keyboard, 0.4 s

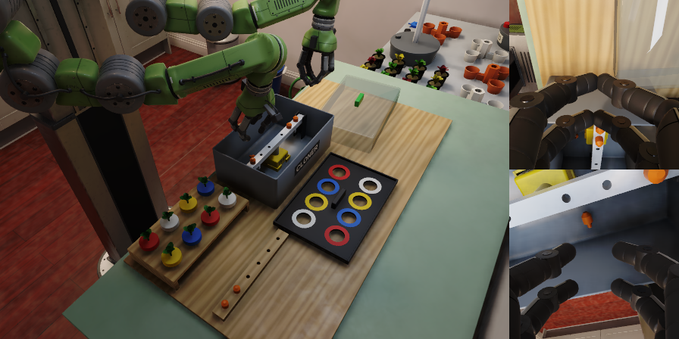R -32 637 790, -16 97 20, -78 0 -62, 30, tips 18 -22 146, 18 23 146, -18 23 146, -18 -23 146. L 151 613 979, -12 98 -17, 82 0 -57, 0, tips 18 8 145, 18 -4 146, -18 -6 145, -18 6 146. Base. Camera 774, -2 71 71, 100 3 0

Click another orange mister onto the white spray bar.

R> a3 f16 w12 i2 q13 j2 L> thumb 0 -10 -5 index 0 13 -7 middle 0 12 -7 ring 0 -13 -8
